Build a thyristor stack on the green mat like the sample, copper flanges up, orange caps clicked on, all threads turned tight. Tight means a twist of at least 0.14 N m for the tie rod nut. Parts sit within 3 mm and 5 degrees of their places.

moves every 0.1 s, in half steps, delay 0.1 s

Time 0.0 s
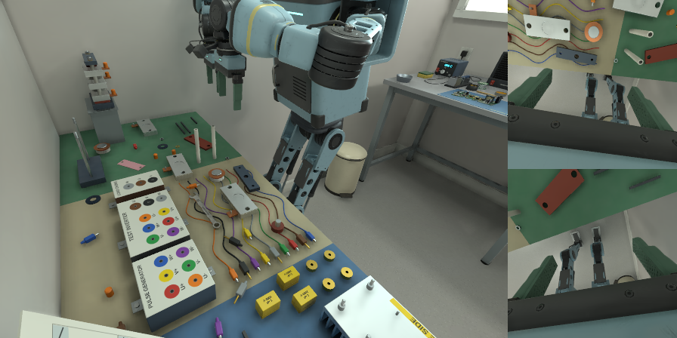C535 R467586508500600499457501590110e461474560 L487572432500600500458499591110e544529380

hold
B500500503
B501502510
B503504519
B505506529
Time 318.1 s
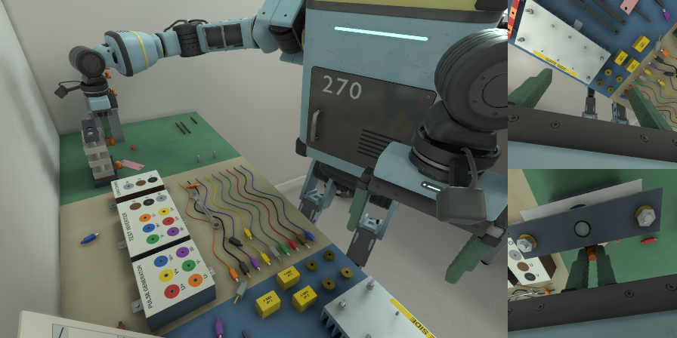C535 R393602429500600499448501586013e453539478 L552572303499600500422499563110e626529282

hold
R500496500500500500510
hold
hold
hold
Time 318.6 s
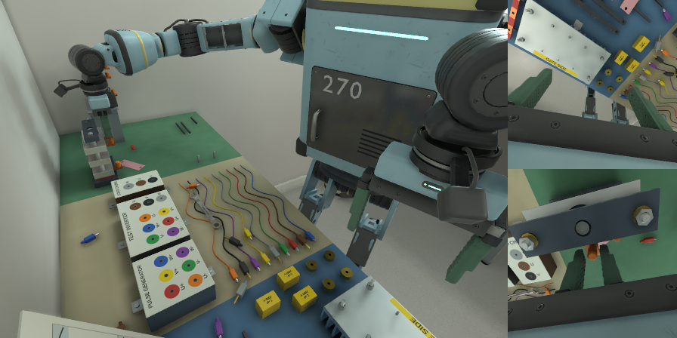C535 R393601429499600499448501586023e453539478 L552572303499600500422499563110e626529282

hold
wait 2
R500482500
R503462503500500500523
R520444512
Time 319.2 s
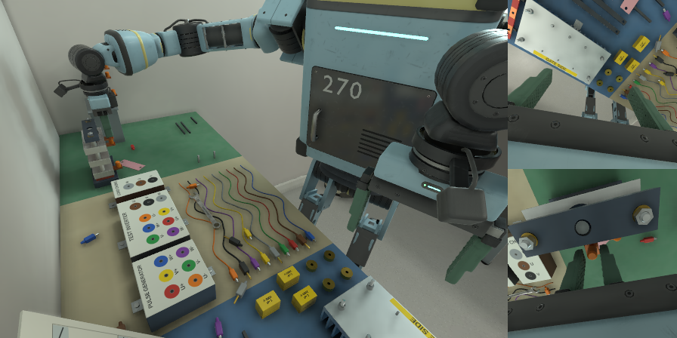C535 R393600429500600499448501586023e453539478 L552572303500600500422499563110e626529282

R538438522
R552436534
R558442537
R547458528
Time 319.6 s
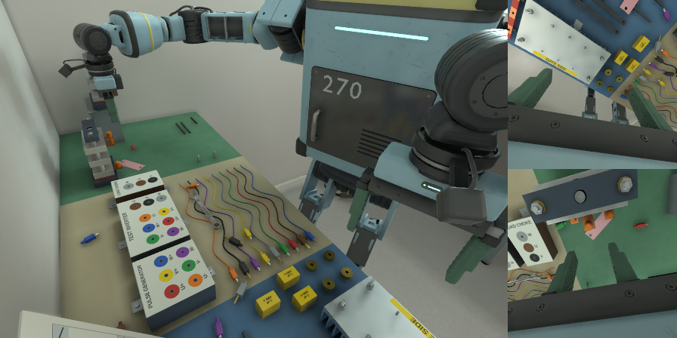C535 R401587434499600499448500586046e457528488 L552572303499600500422499563110e626529282

R533474519
R516488510
R505496503
hold
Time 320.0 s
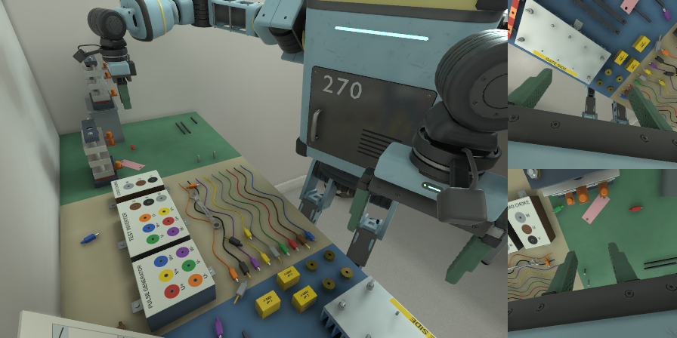C535 R408580439499600499448500586046e462518495 L552572303500600500422499563110e626529282

hold
hold
hold
hold
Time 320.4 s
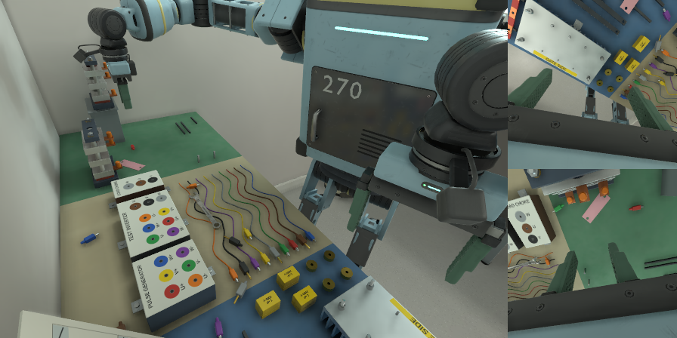C535 R408580439499600499448501586046e462518495 L552572303500600500422499563110e626529282

hold
hold
hold
hold
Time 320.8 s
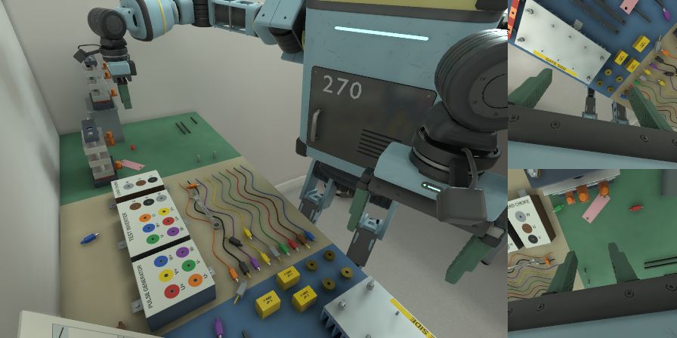C535 R408580438499600499448501586046e462518495 L552572303499600500422499563110e626529282

done
